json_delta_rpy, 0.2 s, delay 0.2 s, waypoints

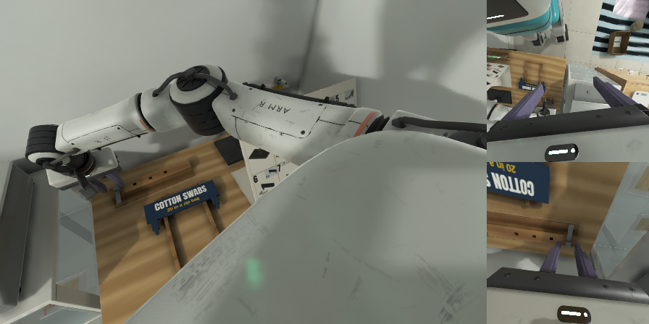R 639 -26 69, 33 -10 -94, 29 96 0, 36. L 329 174 462, 0 0 -100, 0 100 0, 128. Base. Head -46 50. Camera 124 -55 574, 45 -46 -76, -72 -70 0

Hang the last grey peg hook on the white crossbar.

{"right": {"position": {"x": 9.6, "y": -2.3, "z": -27.9}, "rotation": {"roll": -0.2, "pitch": 0.1, "yaw": 0.0}}, "left": {"position": {"x": 0.3, "y": -0.3, "z": 0.0}}, "base": {"forward": 0.3, "left": 0.0, "turn_left": 0.1}, "head": {"pan": 0.3, "tilt": -0.1}}
